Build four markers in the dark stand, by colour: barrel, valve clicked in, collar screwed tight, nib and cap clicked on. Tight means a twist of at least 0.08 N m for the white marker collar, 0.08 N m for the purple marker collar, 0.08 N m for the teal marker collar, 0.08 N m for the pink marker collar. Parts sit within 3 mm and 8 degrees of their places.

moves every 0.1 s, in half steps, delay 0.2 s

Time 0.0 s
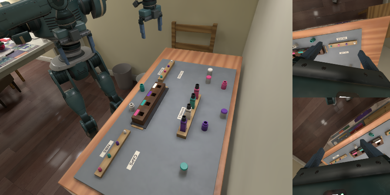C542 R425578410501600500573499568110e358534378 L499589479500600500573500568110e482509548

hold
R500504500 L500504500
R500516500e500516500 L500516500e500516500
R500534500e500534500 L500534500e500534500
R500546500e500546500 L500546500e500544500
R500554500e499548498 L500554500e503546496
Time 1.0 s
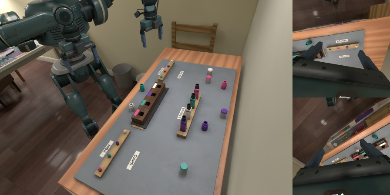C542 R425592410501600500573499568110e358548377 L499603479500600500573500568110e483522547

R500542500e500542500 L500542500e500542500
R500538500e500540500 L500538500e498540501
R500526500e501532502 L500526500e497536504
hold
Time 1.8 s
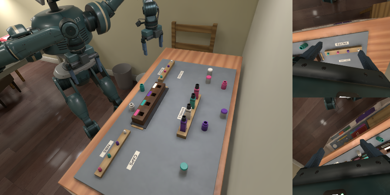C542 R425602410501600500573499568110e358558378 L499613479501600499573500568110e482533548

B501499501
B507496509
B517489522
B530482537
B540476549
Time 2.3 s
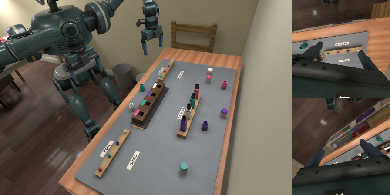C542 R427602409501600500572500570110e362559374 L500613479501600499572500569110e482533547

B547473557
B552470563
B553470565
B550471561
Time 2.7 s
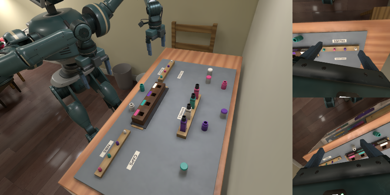C542 R444602399501600500561500579110e388559353 L506613479501600499561500579110e478533544

B544475554
B536479545
B525485533
B513492518
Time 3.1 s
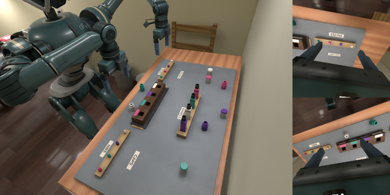C542 R465603391501600500548499588110e411559339 L513614479501600500548500588110e475533540

hold
hold
hold
hold
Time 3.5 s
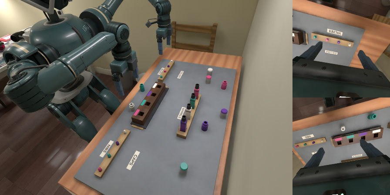C542 R473602390501600500542500591110e423559334 L515614481501600500542500591110e474533539

hold
hold
E498501
E482510
E454524
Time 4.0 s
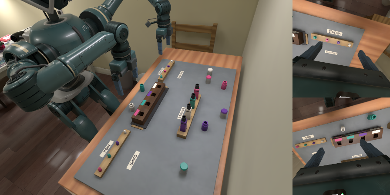C542 R473602390501600500542500591110e423559334 L515614481501600500542500591110e474533539

E429538
E420543
E435535
hold
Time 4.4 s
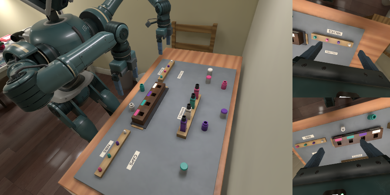C542 R473602390501600500542500591110e423559334 L515614481501600500542500591110e474533539

hold
hold
hold
hold
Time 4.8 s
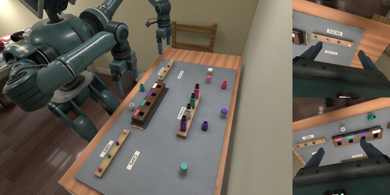C542 R473602390501600500542500591110e423559334 L515614481501600500542500591110e474533539

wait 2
R500504500 L500504500
R500518500e500518500 L500518500e500518500
R500536500e500536500 L500536500e500536500
R500546500e500546500 L500546500e500546500
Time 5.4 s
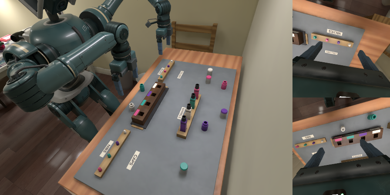C542 R473604390501600500542499591110e423560334 L515615481501600500542500591110e474535538

R500546500e500546500 L500546500e500544500
R500540500e500542500 L500540500e498542501
R500526500e500530500 L500526500e498532501
hold
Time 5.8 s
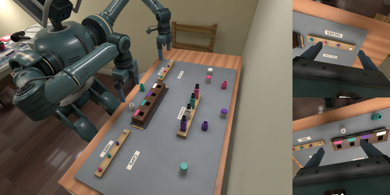C542 R473614390501600500542499591110e423570334 L515625481501600500542500591110e474544538

hold
R500500500
hold
hold
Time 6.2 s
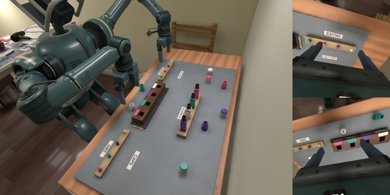C542 R473615390501600500542499591110e423571334 L515626481501600500542500591110e474546539

R500500500500544500500 L501502502500506500460
R500500500500588500500 L504502503500514500460
R500500500500606500500 L507504506500522500460
R500500500500606500500e497482504 L508506507500528500460
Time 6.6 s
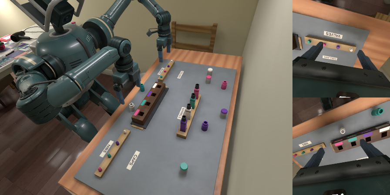C542 R473615390501600500567499574110e423570334 L515626481501600500546500589097e474546539

R500500500500608500500 L509506509500532500460
R500500500500608500500 L509506509500534500460
R500500500500608500500e495482503 L510506507500536500460
R502502499500600500460 L510506507500536500468
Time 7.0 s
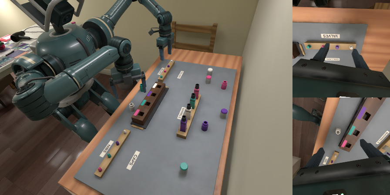C542 R473615390501600500600499504110e422567334 L517627483501600500565500576061e475549540

R508500498501570497460 L511504508500536500500
R518500496501538497460 L509504509500536500500
R530500493502526495460 L509506509500536500500
R540500490503528492460 L509508509500536500500
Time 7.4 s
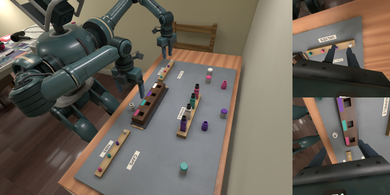C542 R475615389502600500588499453088e422565335 L519628484500600500583500556029e475552542

R548500489503532492460 L511506508500536500500
R550500488503534492468 L510504507500536500500
R550502488503536492500 L511506508500536500500
R550502488502536490500 L509506509500534500500
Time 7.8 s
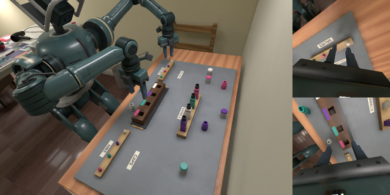C542 R484615387507600502575496434052e424565337 L521630486500600500595500532029e476554543

R550500488502536490500 L509506509500536500500
R550500488503536492500 L511506508500536500500
R550500488503536492500e515492517 L511506508500536500500
R550500488502536490500 L508506507500534500500
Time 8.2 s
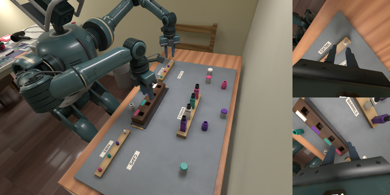C542 R495615384514599501555493416038e427566339 L523631488500600500600500506029e477556544

R550498488502536490500 L508504507500534500500
R551500485503536492500 L508504507500532500500
R550500488503536492500 L507504506500524500500
R550500488502536490500 L504504503500516500500
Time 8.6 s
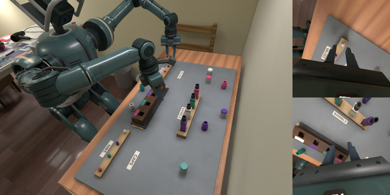C542 R505615382520598499530493405038e430565343 L525632490500600500598500481029e477558544

R549500486502536490500 L503502501
R549500486502536490500
R549500486502536490500
R549500486502536490500
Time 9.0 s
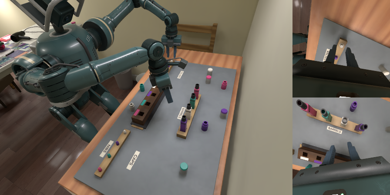C542 R514615379524597496506494400038e434565347 L526632490500600500597500474029e477558544

R549500486503536492500
R550500488503536492500
R547500487502534490500
R543498489502530490500
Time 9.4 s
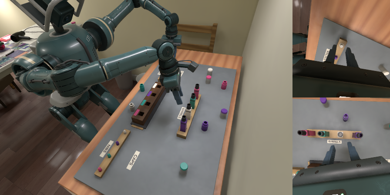C542 R526615376528595490476497403038e440567356 L526632490500600500597500474029e477558544

R531498490502524495500
R522500494500516496500
R512500497501508497500
R504500498
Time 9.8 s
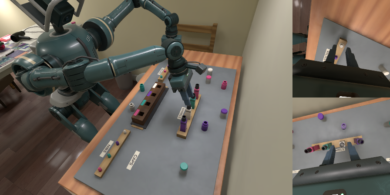C542 R533614374530594486460500408038e443568362 L526632490500600500597500474029e477558544

R500500500500500500500
hold
R500502500500500500495 L500502500500500500495
R498512501 L500510500
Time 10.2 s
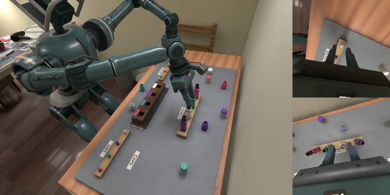C542 R534614374531594486458500409038e444569363 L526632490500600500597500474029e477558544

R496524500 L501520497
R496532500 L501524497
R496538500 L499524498
R498542501 L499522498
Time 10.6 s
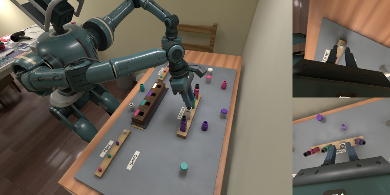C542 R533619374531594486458500409033e444570361 L526636490500600500597500474024e478559544

R498544501 L499520498500500500476
R500540500 L500512500
R500532500 L500504500
R500518500
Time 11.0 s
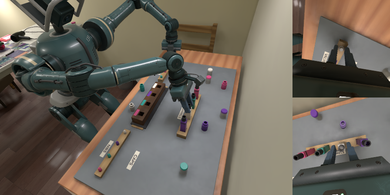C542 R533628374531594486458500409033e444574360 L526640490500600500597500474013e479560543

R500506500
hold
R500500500500502500477
hold
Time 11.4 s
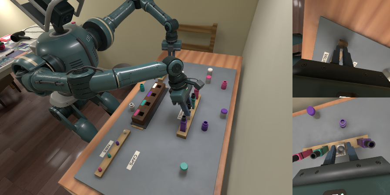C542 R533630374531594486458500409033e444575360 L526640490500600500597500474010e479560543

hold
hold
L500498500
L500488500
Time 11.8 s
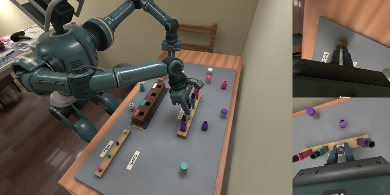C542 R533630374531594486457500410020e444576360 L526640490500600500597500474010e479560543

R500496500 L500476500
R500482500 L500466500
R499466503 L500462500
R495454509 L500466500
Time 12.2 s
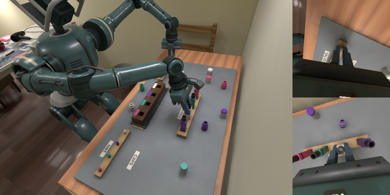C542 R533629374531594486457500410020e444575360 L526635490500600500597500474010e478559544

R491452518 L500472500
R476458542 L500484500
R461466567
R450480583
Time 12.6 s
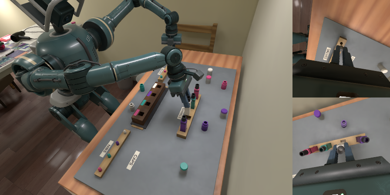C542 R531620377531594486457500410020e444571360 L526630490500600500597500474010e477557544

R447490591
R446496593500498500500e498472514
R445494594
R443496595
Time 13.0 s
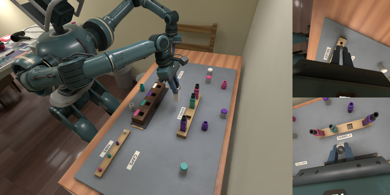C542 R520616397531594485457500409020e442563361 L526629490500600500597500474010e477557544

R445496594
R447496591
R454500581
R469512552
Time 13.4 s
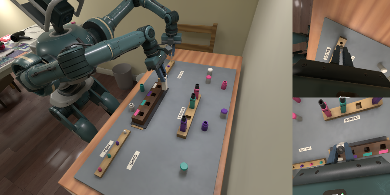C542 R508615417531594485458500409020e442559367 L526629490500600500597500474010e477557544

R483522525
R495520509
R499508503
hold
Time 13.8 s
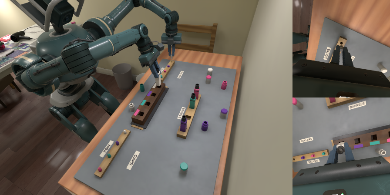C542 R503619424531594485458500409020e444559371 L526630490500600500597500474010e477557544

hold
R503506501
R503512501
R503518501
R500520500
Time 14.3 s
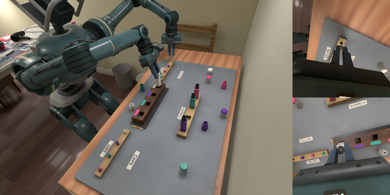C542 R503619425531594486458500409020e444559371 L526629490500600500597500474010e477557544

R500524500
R500528500
R500530500
R498528501500500500513
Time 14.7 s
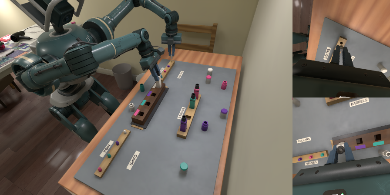C542 R504624425531594486458500409020e445561371 L526629490500600500597500474010e477557544

R500518500
R500506500
hold
R500496500
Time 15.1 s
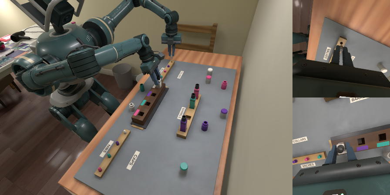C542 R504629425531594485458500409033e446564371 L526629490500600500597500474010e477557544

R500480500
R502462499
R501442497
R504434489500500500505
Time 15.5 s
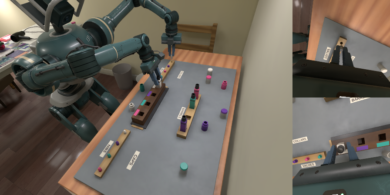C542 R503626425531594486458500409033e445562371 L526630490500600500597500474010e477557544

R515448460501500502500
R524474429502500504500
R531492406502500504500 L502500499
R534500398502498504500
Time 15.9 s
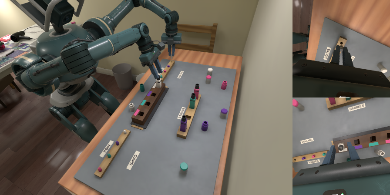C542 R505615419530594486458500409038e442559367 L526629490500600500597500474010e477557544

R534504398502498504500
R534504398502500504500 L500498500
R533502401 L499486498
R532502399499500503500 L499468494
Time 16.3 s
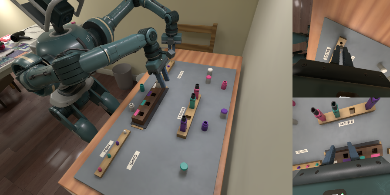C542 R513615398528595488459500409038e439562356 L526629490500600500597500474010e477557544

R532502399500500504500 L498442490
R534504398502500504500 L498424486
R533504405502500504500 L497418484
R530502413501500502500 L496422486
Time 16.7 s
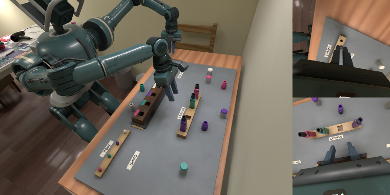C542 R520615376525596488459500409038e438566352 L525621488500600500597500474010e475553543

R521506437 L498438490
R515508460500500500500 L499460494
R507506481 L498480496
hold
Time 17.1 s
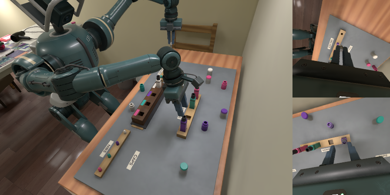C542 R525616361524597489459500409038e438569352 L525607486500600500597500474010e474549541

hold
hold
hold
hold
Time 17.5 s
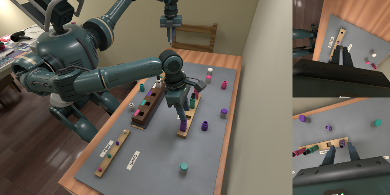C542 R526617359524597489459500409038e439570352 L525604485500600500597500474010e474548540

L501500502
L501500506
L500498513500502500500
L498496523
L497494532502502499500e484502518
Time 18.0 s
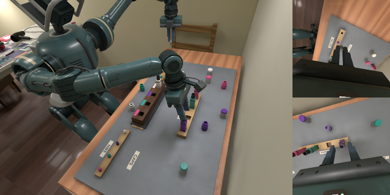C542 R526617359524597489459500409038e439570352 L525604487500600500597500474010e473549541

L496494539502504499500e479500521
L492494545502506499500e476502524
L491496553502506499500e472508531
L489498556502508499500e471512533
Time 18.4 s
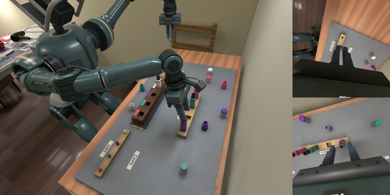C542 R526617359524597489459500409038e439570352 L524603495500600500596500471010e469549546

L485502558502510499500e470518536
L481506555503512501500e469522537
L479512554503514501500e469526537
L477516550504518498500e469532537
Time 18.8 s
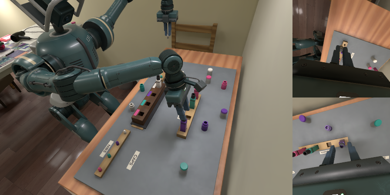C542 R526617359524597489459500409038e439570352 L521603507501600501593500464010e463553554

L476522542504522498500e472538535
L475530532502528499500e478546532
L474536519502536499500e485556529
L473538504502542499500e500580524
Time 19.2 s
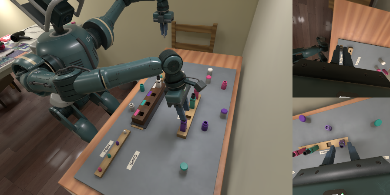C542 R526617359524597489459500409038e439570352 L516608516503600503586499450010e457562562

L481534491504540498500e517602517
L489524492502528499500e529608504
L495512494500516500500e532604494
L496506491502512499500e521560493
